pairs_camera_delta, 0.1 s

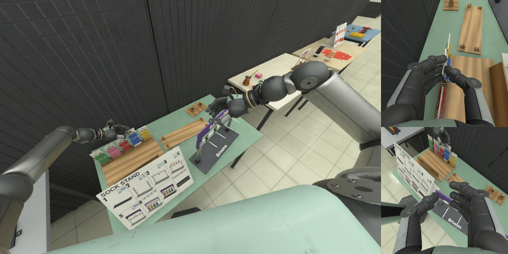R 93 -46 541, -71 30 64, 12 -84 53, 21, tips 0 -20 145, 23 18 147, 0 18 146, -23 18 147. L -420 34 839, 52 -4 85, 68 62 -39, 0, tips 0 8 144, 23 -5 145, 0 -8 146, -23 -6 146. Base. Head -12 51. Camera 875, 0 -62 -78

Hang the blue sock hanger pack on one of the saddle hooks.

R: position x=+0 y=+0 z=-1 rotation rx=+0.0 ry=+0.0 rz=+0.0 grip=+1 thumb thumb_x=+0 thumb_y=+0 thumb_z=+0 index index_x=+0 index_y=+0 index_z=+0 middle middle_x=+0 middle_y=+1 middle_z=+1 ring ring_x=+0 ring_y=+0 ring_z=+0 | L: position x=+8 y=-9 z=-45 rotation rx=+0.0 ry=+0.1 rz=-0.1 thumb thumb_x=+0 thumb_y=-8 thumb_z=-4 index index_x=+0 index_y=+2 index_z=-1 middle middle_x=+0 middle_y=+7 middle_z=-3 ring ring_x=+0 ring_y=+3 ring_z=-1 | base forward=+0 left=+0 turn_left=+0.0
